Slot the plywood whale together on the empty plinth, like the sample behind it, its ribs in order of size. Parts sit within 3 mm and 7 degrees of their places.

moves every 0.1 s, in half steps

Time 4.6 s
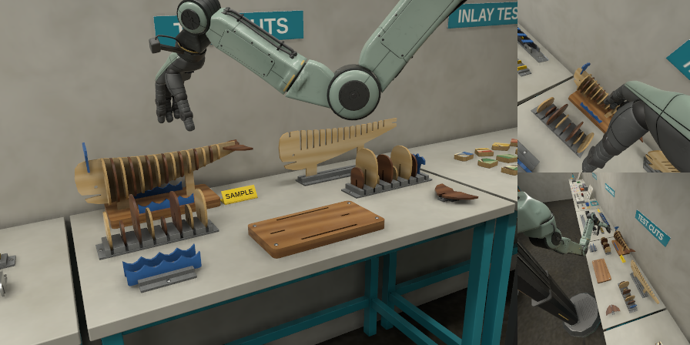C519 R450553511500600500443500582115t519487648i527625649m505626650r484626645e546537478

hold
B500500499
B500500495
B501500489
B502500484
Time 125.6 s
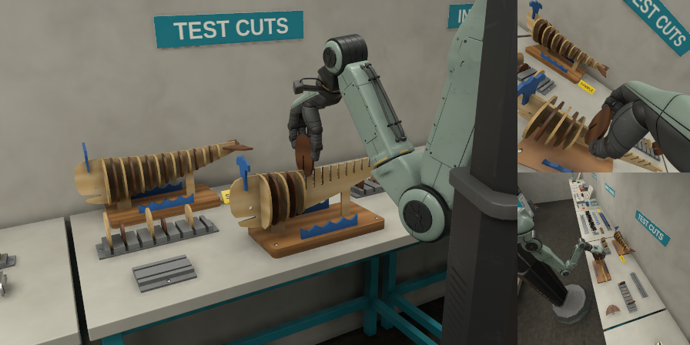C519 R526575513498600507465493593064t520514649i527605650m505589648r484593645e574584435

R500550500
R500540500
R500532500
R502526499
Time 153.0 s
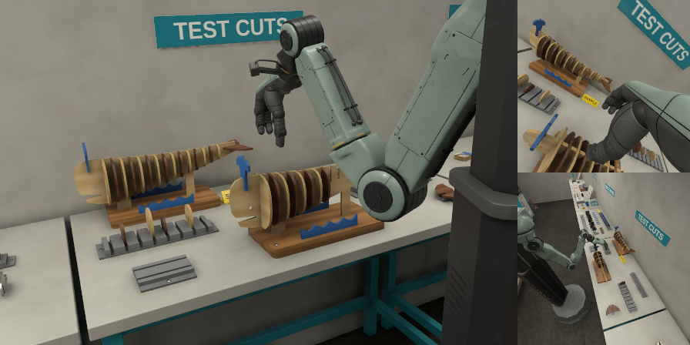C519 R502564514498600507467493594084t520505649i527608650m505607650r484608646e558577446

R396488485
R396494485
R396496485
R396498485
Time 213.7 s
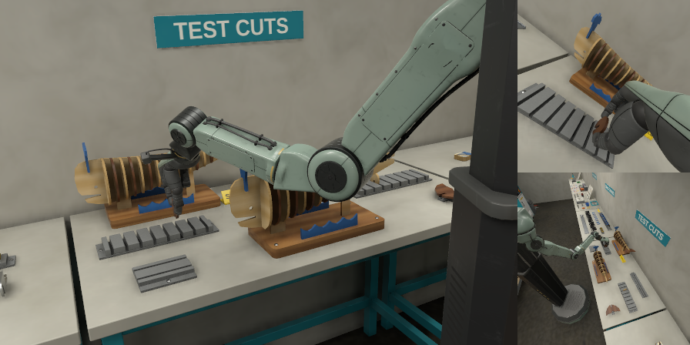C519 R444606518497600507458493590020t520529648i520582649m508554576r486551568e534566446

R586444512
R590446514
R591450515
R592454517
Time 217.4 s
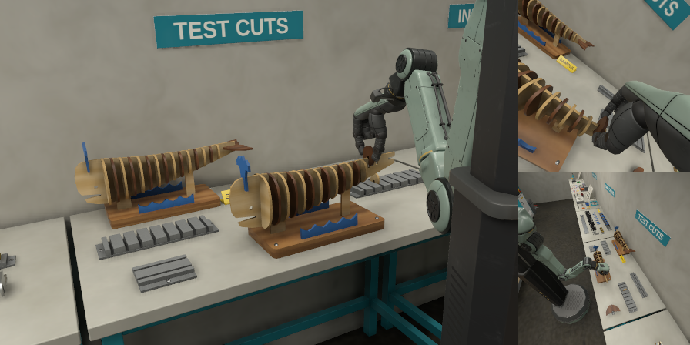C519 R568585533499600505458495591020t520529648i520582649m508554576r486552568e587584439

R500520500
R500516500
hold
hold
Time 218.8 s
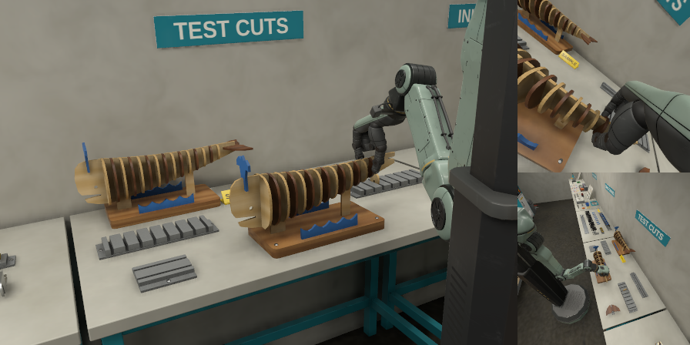C519 R568592533500600506458494590022t520527648i520584650m508554576r486552568e587585433

R500498500
R500492500t500499500i500501500
R501482502
R504464507t500495500i500504500m500500501r500500501
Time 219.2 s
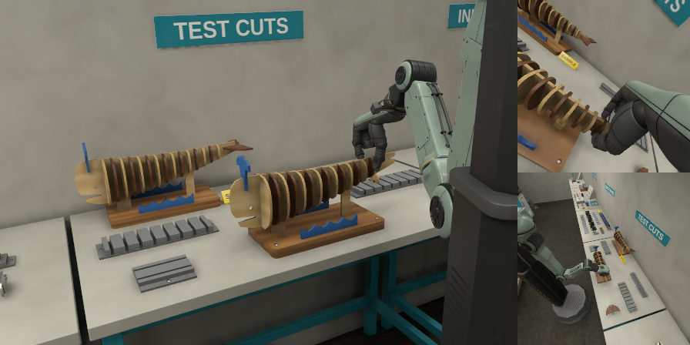C519 R568589533500600506458494590025t520526648i520585650m508554576r486552568e587585435

R507450520t500493500i500508500m500499506r500498505
R515446542m500498509r500497508
R523448562m500498509r500497508
R533468577t500499500m500500507r500499506
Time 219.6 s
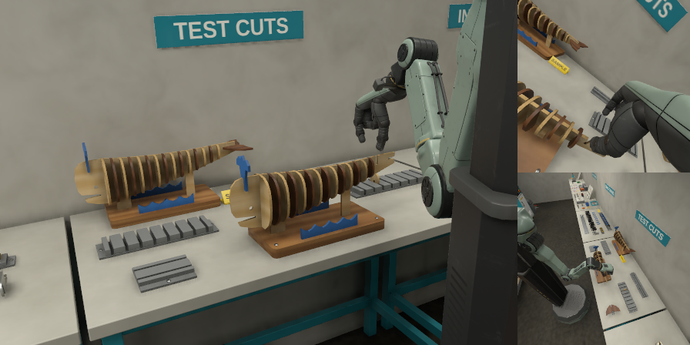C519 R572578544500600506458494590034t520519648i520593650m508552586r486548576e588581449

R536494587r500500504
R538514589501500502500m499501503
R535528585
R532540582m500500501
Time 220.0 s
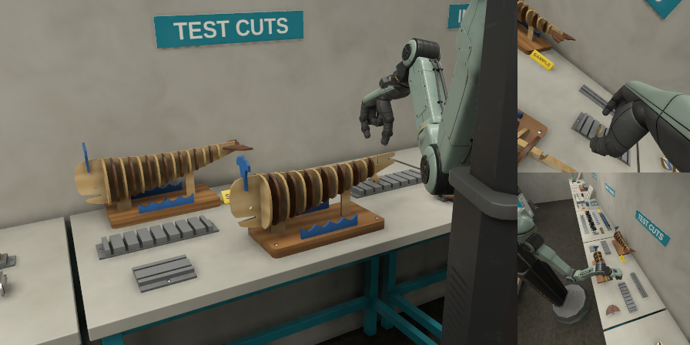C519 R580582563499600505457495590035t520519648i520593650m508553589r486549579e591575463

R531548581501502502500
R527558576t499500500
R521566569504500502500
R516576560
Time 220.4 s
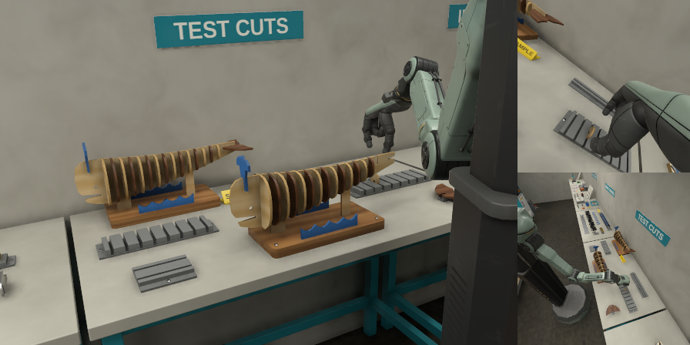C519 R585595580497600505458494590035t519519648i520593650m508553590r486549579e594570471

R510582549
R503574534
R500560521
R498540510
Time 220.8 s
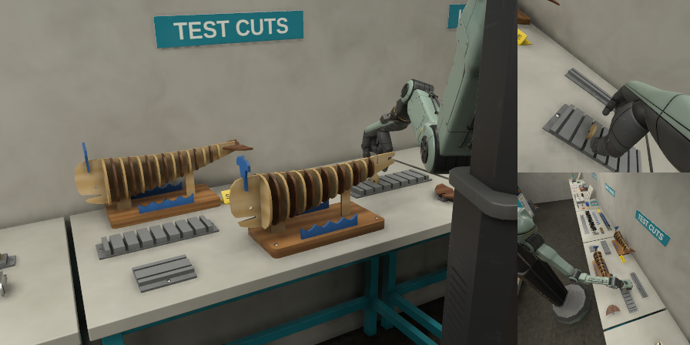C519 R586609587497600506458494590035t519519648i520593650m508553590r486549579e595568474

R498524504
R498516501
R498510501
hold
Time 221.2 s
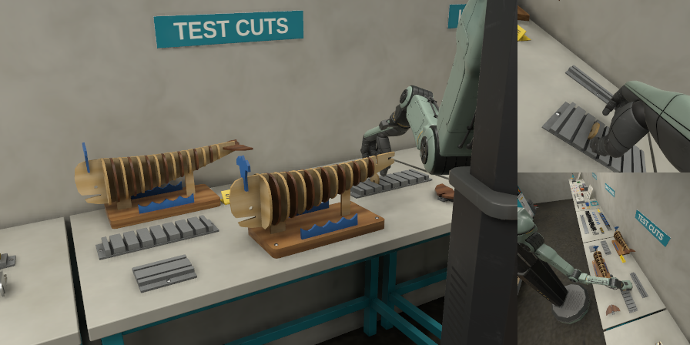C519 R586612587497600506458493590035t519519648i520593650m508553590r486549579e594568474

hold
R500500500
hold
R500504500t500501500i500499500
R500522500t500505500i500495500
R500542500t500508500i500492500
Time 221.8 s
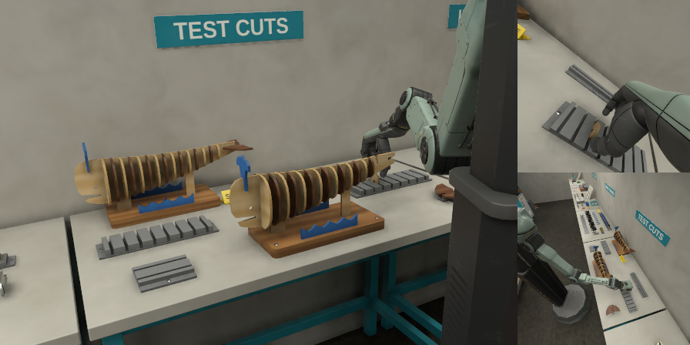C519 R586614587497600507458493590033t519520648i520591650m508553590r486549579e594568474

R502538499t500511500i500490500
R502524499t500510500i501490500
R500510500t500502500i500497500
Rt501505499i501494499m500500499r500500499
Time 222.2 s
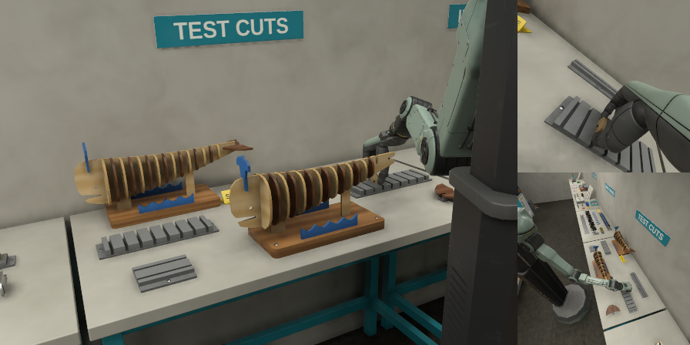C519 R586620587497600506458493590019t519529649i520582650m508552590r486549579e594568473

Rt501514496i502485496m500500496r500500497
R500506500498500501500t502524493i503477493r500500496
Rm500500496
Rt503524493i504478493m500500496r500500497
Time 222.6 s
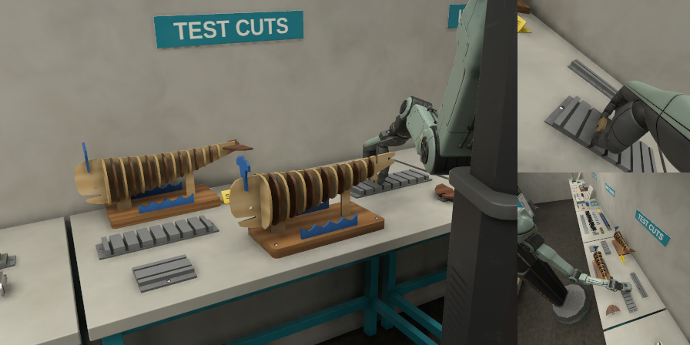C519 R586620587497600506458494590016t519531648i520580649m508553585r486549576e594568474

Rm500500496r500500497
Rm500500496r500500497
Rm500500496r500501497
hold
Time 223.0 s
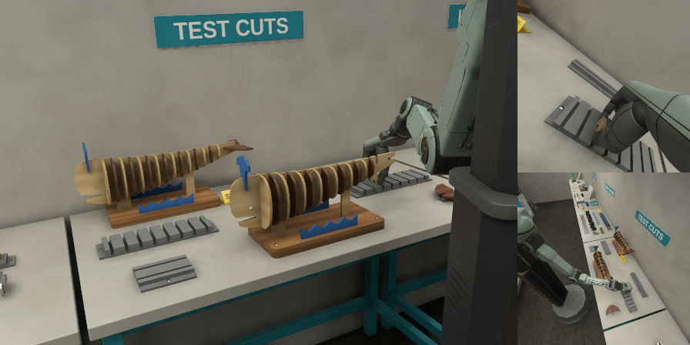C519 R586620587497600506458493591016t520531648i521580649m508553580r486549572e594568473

R499502498i503477493m500500497r500501497
R499498498
R497490500m500501498r500501497
R498480501
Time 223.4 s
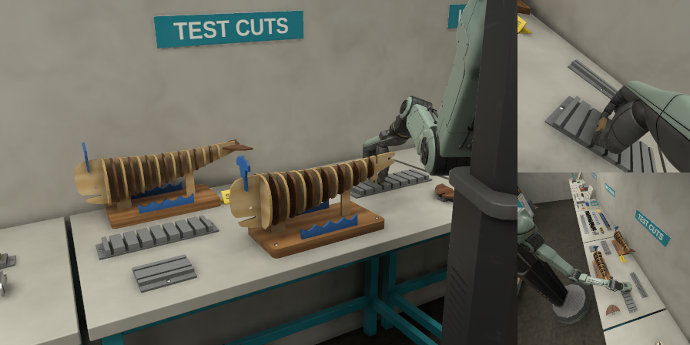C519 R586619587497600506458493590016t520531648i521580649m508553577r486550569e594569473

R499472498
R496466483
R490458466
R481446453
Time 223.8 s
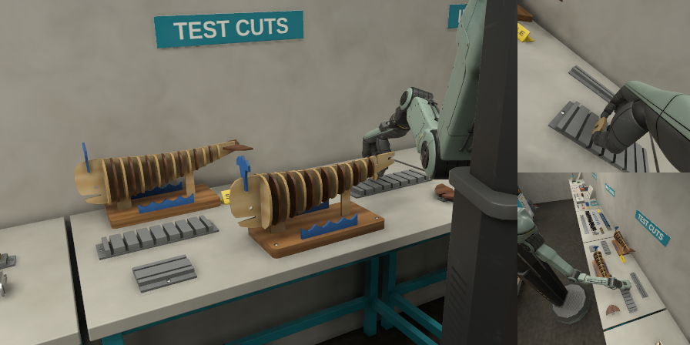C519 R585612584497600506458493590017t520531648i521580649m508554576r486551567e594570470

R475434442500500500500
R471430438
R471430438
R471430438
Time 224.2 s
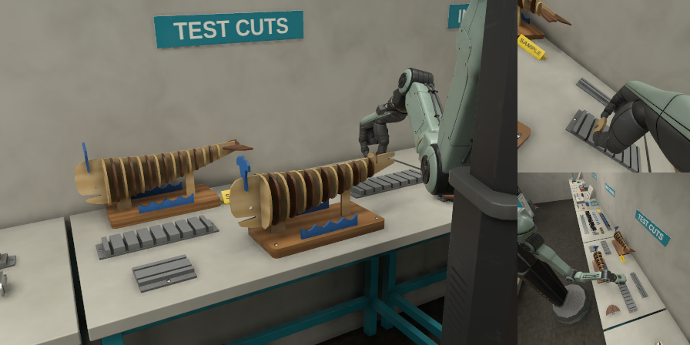C519 R579597570497600507458492591017t520531648i521580649m508554576r486551567e591575462

R470430436
R472434432
R474438428
R481446422
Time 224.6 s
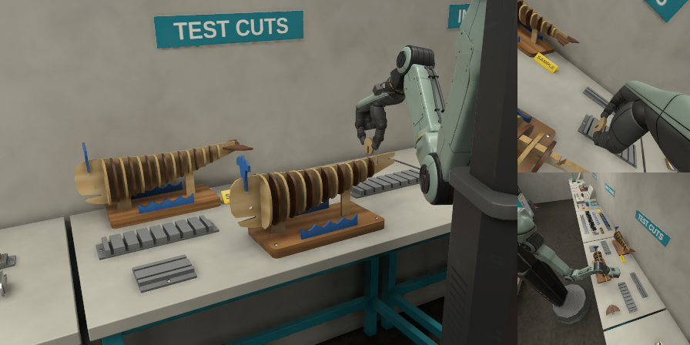C519 R573582555497600507458492591017t520531648i521580649m508554576r486551567e589578457

R489456418
R497476427
R504494442
R508504462
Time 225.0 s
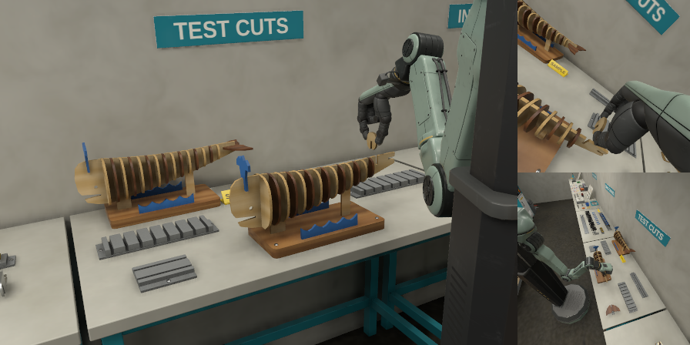C519 R572576540497600507458492591017t520531648i521580649m508554576r486551567e588581449

R508508478
R505506488
R502504493
hold
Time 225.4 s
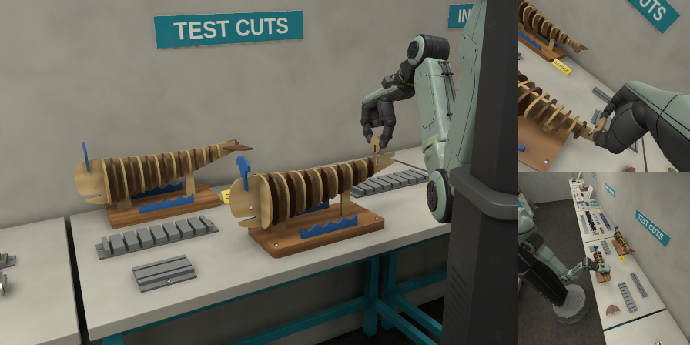C519 R573577536497600506458493590017t520531648i521580649m508554576r486551567e589582446

hold
hold
R501504502500502500500
R503508500
R503514500500502500500
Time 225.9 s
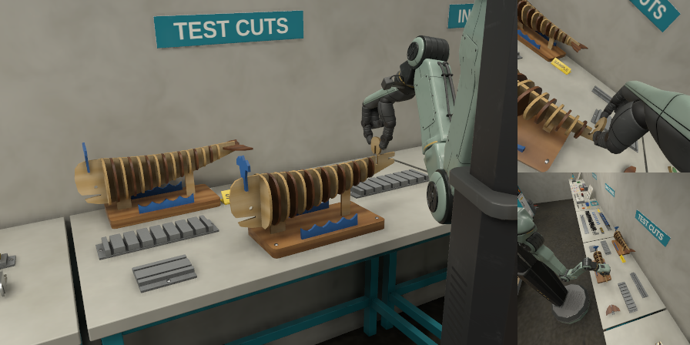C519 R573578536497600506459493591017t520531648i521580649m508554576r486551567e589582445

R500522500
R499526498
R500528500
R500530500
